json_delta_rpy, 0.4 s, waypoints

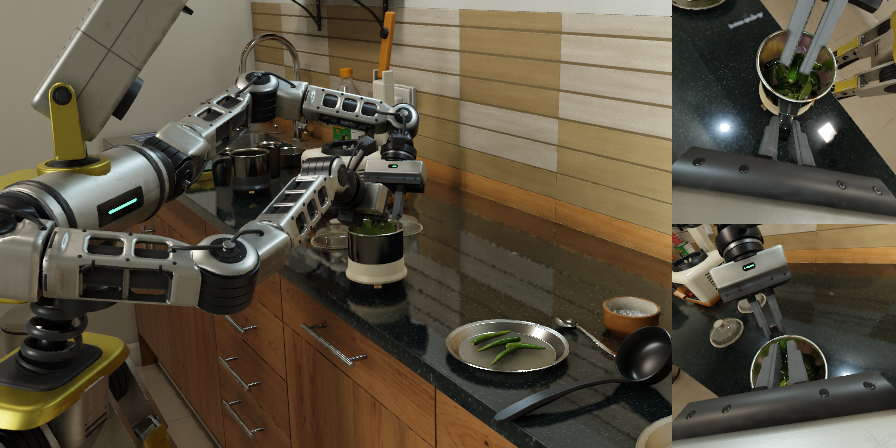R 394 361 128, 18 83 -53, 98 -21 0, 11. L 392 434 89, -1 -59 -81, -100 2 0, 14. Camera 780 -1017 545, -31 91 -29, 95 31 -4

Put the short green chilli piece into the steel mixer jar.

{"right": {"position": {"x": 1.9, "y": 4.3, "z": -24.3}, "rotation": {"roll": 0.0, "pitch": 0.1, "yaw": 0.1}, "grip": 0.08}, "left": {"position": {"x": 0.1, "y": 0.0, "z": 0.1}, "rotation": {"roll": 0.0, "pitch": 0.1, "yaw": 0.1}, "grip": 0.09}}
